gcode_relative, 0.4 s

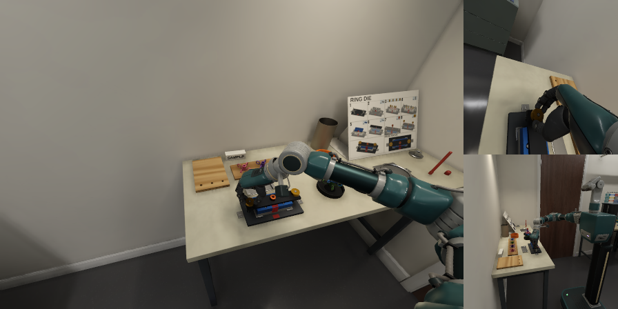R 481 -151 73, -2 -1 -100, 50 87 -2, 21, tips 14 29 123, 24 65 125, 6 64 124, -10 41 59, -21 40 53. Base. Head -11 38. Camera 138 -22 552, 77 -15 -62, -19 -98 0

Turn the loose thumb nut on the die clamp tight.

G91 G1 X-0.3 Y0.2 Z-0.8 A-0.3 B-0.3 C-37.4 S6.2
M100 (thumb) -0.5 -8.4 4.7
M100 (index) 0.4 3.2 1.4
M100 (middle) -0.3 4.5 2.3
M100 (ring) 0.1 0.9 -1.5
M100 (little) -0.4 0.9 -1.0
